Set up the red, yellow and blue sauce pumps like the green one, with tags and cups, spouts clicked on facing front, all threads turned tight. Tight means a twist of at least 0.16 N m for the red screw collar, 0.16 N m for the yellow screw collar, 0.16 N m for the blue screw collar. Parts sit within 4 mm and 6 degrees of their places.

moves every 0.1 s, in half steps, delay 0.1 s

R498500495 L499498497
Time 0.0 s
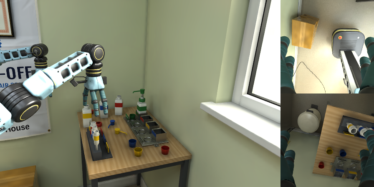C518 R456581449500600500444500583112t519434631i519566631m481566631r481434631e410558396 L373589518500600500556500417112t519566631i519434631m481434631r481566631e299552508

R497498494e501500503 L499496497
R497492494e502492501 L499490497e504490500
R496482495e501480498 L499480497e504480500
R498468495e502470501 L500468496e504468500
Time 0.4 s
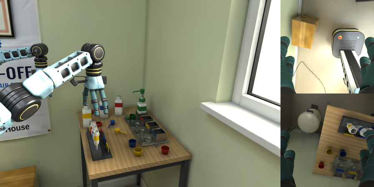C518 R455580449500600500444500583112t519434631i519566631m481566631r481434631e410557396 L373588518500600500556500417112t519566631i519434631m481434631r481566631e299551508

R498458495e502460501 L500456496e504456502
R498446495e499456506 L499446497e504448500
R498438495e496454512 L499436497e505442498
R497428496e493450512 L497426496e506436497
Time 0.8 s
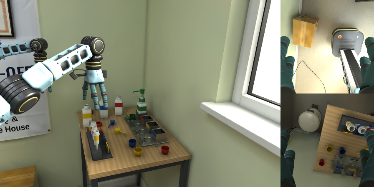C518 R456572449500600500444500583112t519434631i519566631m481566631r481434631e409550397 L373580518500600500556500417112t519566631i519434631m481434631r481566631e299543508

R497430496e495446509 L497426496e506436497
R497436496e498444504 L497432496e505438498
R498438495e500442500 L500436496e505440498
R498440495e500442500 L500440496e504440500
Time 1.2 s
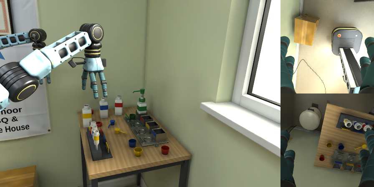C518 R455561449501600500444500583112t519434631i519566631m481566631r481434631e409540398 L373568518500600500556500417112t519566631i519434631m481434631r481566631e299533508

R498440495e500442500 L500440496e504440500
R497440496e500442500 L499440497e503440499
R497440496e501442498 L499438497e504440500
R497440496e501442498 L499438497e504440500
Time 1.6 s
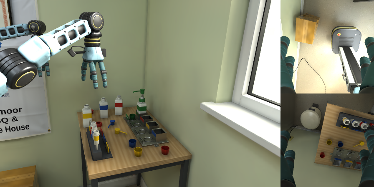C518 R455551449500600500444500583112t519434631i519566631m481566631r481434631e409530398 L373559518500600500556500417112t519566631i519434631m481434631r481566631e299523508

R498440495e501442498 L499438497e504440500
R498440495e501442498 L499440497e503440499
R498438495e500442500 L499436497e504438497
R498438495e500442500 L498438495e503438499
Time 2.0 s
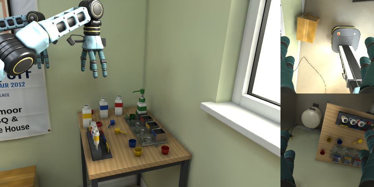C518 R455541449500600500444500583112t519434631i519566631m481566631r481434631e409520398 L373549518500600500556500417112t519566631i519434631m481434631r481566631e299513508

R498438495e500442500 L498436495e505438498
R498438495e500442500 L498438495e504440500
R497440496e501442498 L499438497e504440500
R497440496e500442500 L499438497e504440500
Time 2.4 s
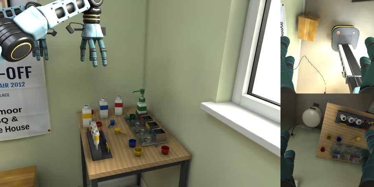C518 R455530449500600500444500583112t519434631i519566631m481566631r481434631e409510398 L373539518500600500556500417112t519566631i519434631m481434631r481566631e299503508

R497442496e501442498 L499440497e504440500
R498440495e501442498 L500440496e504440500
R498442495e504442497 L500442496e504440500
R498448495e506438492 L498448495e502442501
